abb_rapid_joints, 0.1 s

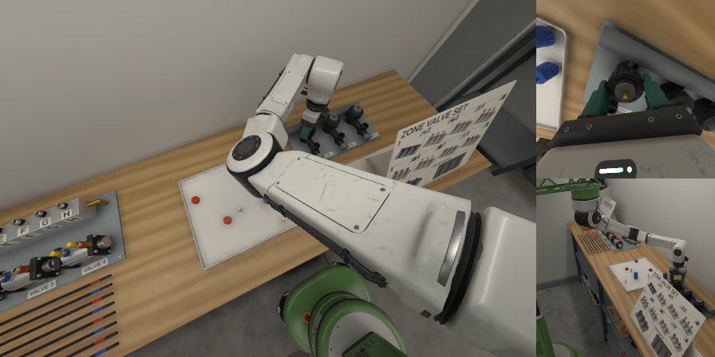R joints -28 58 88 80 -58 -86 95, 798 -166 70, 0 0 -100, 54 -84 0, 58. Torso joints 593. Base. Head -28 68. Camera 492 168 629, 33 -18 -93, -47 -88 0
MoveAbsJ [-27.7,57.8,88.3,79.6,-58.1,-86.0,95.0], vmax, fine, tool0;
g_MoveTo 57.7;
Set_torso [593.2];
Set_base [0.0,0.0,0.0];
Set_head [-28.0,68.0];

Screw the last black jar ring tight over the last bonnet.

MoveAbsJ [-27.3,60.5,91.8,79.2,-61.2,-83.3,122.5], vmax, fine, tool0;
g_MoveTo 47.8;
Set_head [-28.1,67.9];
